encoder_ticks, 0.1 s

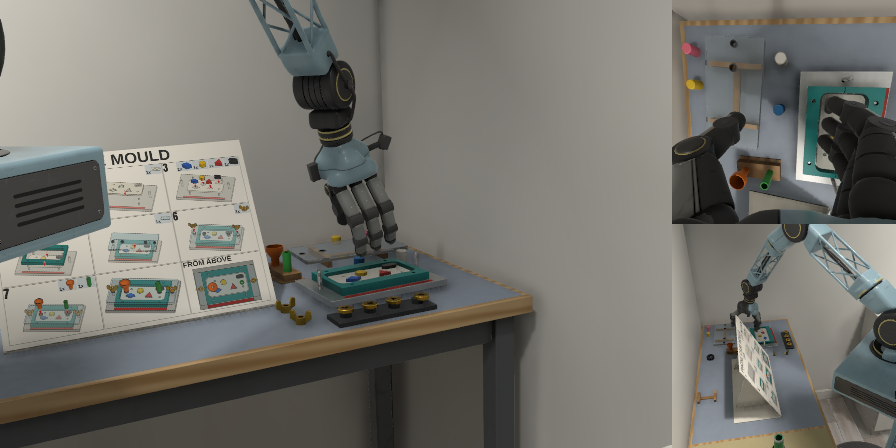R joints 4 54 -4 89 4 19 124, 885 -95 890, 31 -6 -95, -66 -73 -17, 106, tips 0 -65 176, 30 64 179, 0 64 178, -30 64 178. Torso joints 591. Camera -428 -617 1198, 90 39 -21, 39 -92 -5
2090,2659,2008,3059,2092,2265,3464,106,0,-65,176,30,64,179,0,64,178,-30,64,178,591

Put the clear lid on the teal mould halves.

2082,2683,2011,3005,2095,2300,3481,127,0,-77,176,30,75,179,0,75,178,-30,75,178,591
